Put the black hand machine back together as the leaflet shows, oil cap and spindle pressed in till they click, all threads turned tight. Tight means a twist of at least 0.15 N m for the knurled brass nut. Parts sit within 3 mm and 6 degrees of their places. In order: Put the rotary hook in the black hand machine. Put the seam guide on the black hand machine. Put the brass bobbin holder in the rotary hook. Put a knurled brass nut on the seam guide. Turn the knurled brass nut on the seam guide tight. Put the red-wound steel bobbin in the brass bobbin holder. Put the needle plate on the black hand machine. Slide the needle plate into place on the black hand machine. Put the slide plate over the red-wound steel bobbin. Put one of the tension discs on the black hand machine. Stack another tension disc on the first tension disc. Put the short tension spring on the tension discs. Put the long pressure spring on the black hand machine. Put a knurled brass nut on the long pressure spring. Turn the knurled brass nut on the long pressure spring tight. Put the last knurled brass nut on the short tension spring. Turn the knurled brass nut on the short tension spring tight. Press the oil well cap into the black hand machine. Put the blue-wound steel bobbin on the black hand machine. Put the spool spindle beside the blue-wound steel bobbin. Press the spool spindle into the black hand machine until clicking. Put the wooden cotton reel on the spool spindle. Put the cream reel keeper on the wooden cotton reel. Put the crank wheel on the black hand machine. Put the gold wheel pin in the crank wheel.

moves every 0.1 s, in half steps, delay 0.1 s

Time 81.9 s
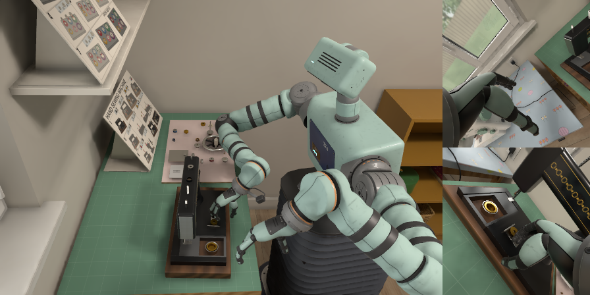C536 R510724456500600500402500479037t513513605i518560605m506566605e512682533 L527656368500600500598500518081t513510603i518411604m503410605e608645338

R509492487i501504501
R511488496i500505501
R495484512
R477482520i500503500
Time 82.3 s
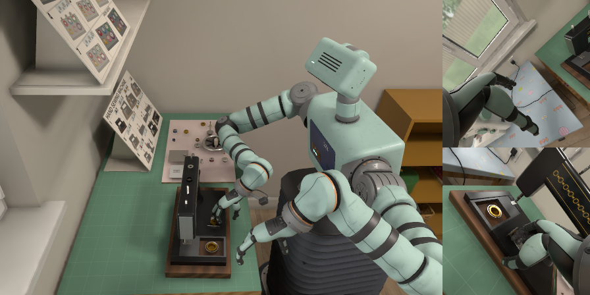C536 R511723454500600500402500479039t513513605i520564606m506565605e511682530 L527656368500600500598500518081t513510603i518411604m503410605e608644338

R462490507
R457500486
R472510486
R493514496
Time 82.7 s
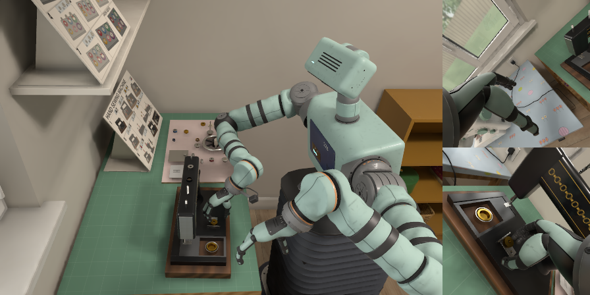C536 R503722454500600500402501479040t513513605i520566605m506566605e511680532 L527656368500600500598500518081t513510603i518411604m503410605e608644338

R507510504
R512502508
R512498513
R511498518i500497500
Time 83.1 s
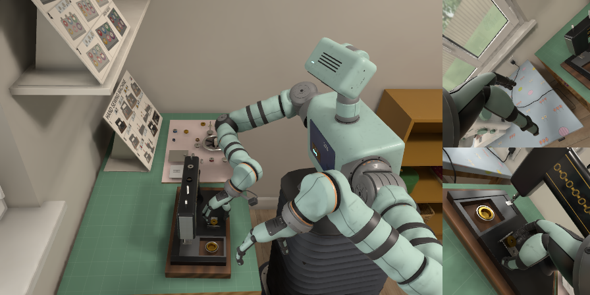C536 R504724454500600500402500479041t513513605i520569606m506566605e511682533 L527656368500600500598500518081t513510603i518411604m503410605e608644338

R512498519
R517498517i499493499e499496507
R520498510i499491499
R524496503i500490499
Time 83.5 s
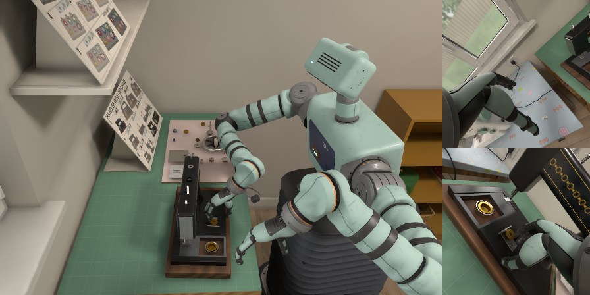C536 R506724458500600500402500479042t513513605i520571605m506566605e511682535 L527656368500600500598500518081t513510603i518411604m503410605e608644338

R524496494i501490499
R520498486
R517498481i502494500
R510496480i502500501
